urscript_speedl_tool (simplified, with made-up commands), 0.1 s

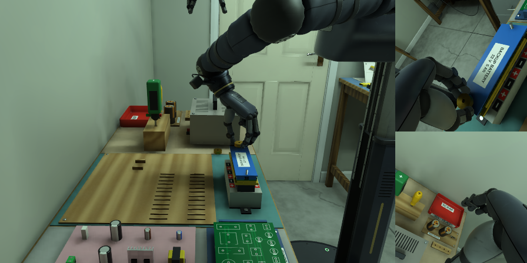R 34 -6 1182, 0 100 0, -100 0 7, 96, tips 15 -12 123, 21 106 124, 4 106 125, -13 107 122, -28 104 102. L 115 331 804, 0 100 0, -86 0 51, 18, tips 16 -29 124, 24 -61 125, 6 -63 125, -10 -43 56, -22 -42 51. Base. Camera 430, 0 35 94, 100 -1 0

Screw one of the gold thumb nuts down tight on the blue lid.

right: speedl(in_tool([0.000, 0.000, 0.000, 0.00, 0.00, 0.00]), a=5)
right: rq_move(0)
right: set_thumb([0.000, 0.000, 0.000])
right: set_index([0.000, 0.000, 0.000])
right: set_middle([0.000, 0.000, 0.000])
right: set_ring([0.000, 0.000, 0.000])
right: set_little([0.000, 0.000, 0.000])
left: speedl(in_tool([0.000, 0.000, 0.000, -0.02, 0.03, 1.06]), a=5)
left: rq_move(246)
left: set_thumb([0.002, 0.064, 0.019])
left: set_index([0.004, -0.017, 0.006])
left: set_middle([0.001, -0.029, 0.014])
left: set_ring([0.000, 0.000, 0.000])
left: set_little([0.000, 0.000, 0.000])
set_base([0.000, 0.000, 0.00])
